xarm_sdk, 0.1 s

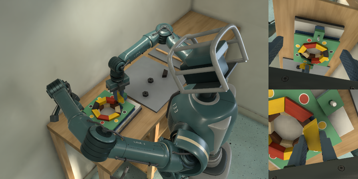R 450 -119 131, -1 0 -100, -56 -83 0, 25. L 510 157 255, -7 -28 -96, 97 -26 0, 110. Base. Camera 6 758 1139, 27 -66 -70, -93 -38 0
right.set_servo_cartesian([450.1, -118.9, 130.8, 179.9, 0.7, -34.2])
right.set_gripper_position(191)
left.set_servo_cartesian([510.1, 157.2, 255.2, -180.0, 16.6, 75.1])
left.set_gripper_position(850)
base.move(0.0, 0.0, 0.0)

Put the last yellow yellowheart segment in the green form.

right.set_servo_cartesian([454.1, -115.2, 122.3, 180.2, 0.4, -34.3])
right.set_gripper_position(0)
left.set_servo_cartesian([510.0, 157.1, 255.1, -180.0, 16.7, 75.1])
base.move(0.1, -0.1, 0.0)
